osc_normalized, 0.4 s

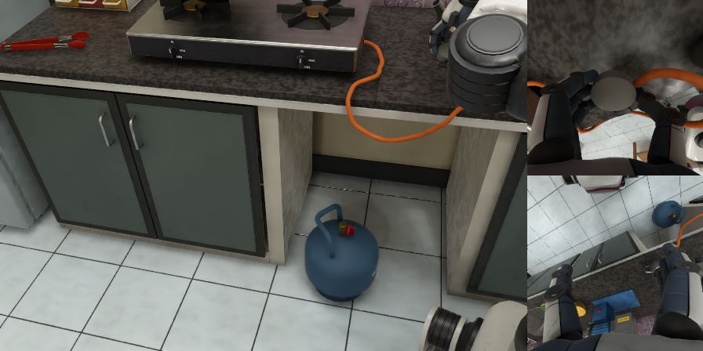R 455 69 1122, 0 0 -100, 0 100 0, 126, tips 0 -75 145, 23 74 147, 0 74 147, -23 74 147. L 642 437 891, 10 14 -98, -32 -93 -17, 57, tips 0 35 145, 23 -32 146, 0 -39 146, -23 -30 147. Camera -555 130 1527, 59 46 -66, 58 -81 -6

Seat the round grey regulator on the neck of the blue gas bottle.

[0.000, 0.000, 0.000, 0.000, 0.000, 0.000, -1.00, 0.000, 0.000, 0.000, 0.000, 0.000, 0.000, 0.000, 0.000, 0.000, 0.000, 0.000, 0.000, -0.159, -0.028, 0.158, -0.039, 0.034, -0.437, 0.33, 0.000, 0.000, 0.000, 0.000, 0.000, 0.000, 0.000, 0.000, 0.000, 0.000, 0.000, 0.000]
